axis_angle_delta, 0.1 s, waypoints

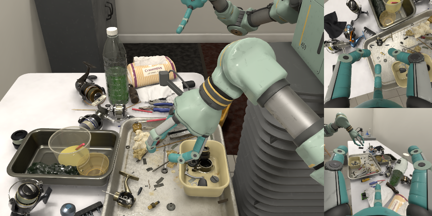R 465 -178 309, 43 90 -7, 81 -42 -41, 142, tips 0 -82 147, 71 41 147, -71 41 147. L 525 348 194, 57 -4 -82, 3 -100 8, 45, tips 0 35 146, 24 -14 146, -24 -14 146. Camera 525 812 625, 0 -81 -59, -100 0 0

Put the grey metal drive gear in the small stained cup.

right position: 0.0 0.0 0.0; rotation: 0.29 -0.93 0.21 0.1
left position: -1.1 0.2 -4.1; rotation: 0.14 0.89 0.44 10.2; gripper: 3.1; thumb: 0.0 -1.1 -0.2; index: -1.0 0.6 -0.4; middle: 1.0 0.6 -0.4
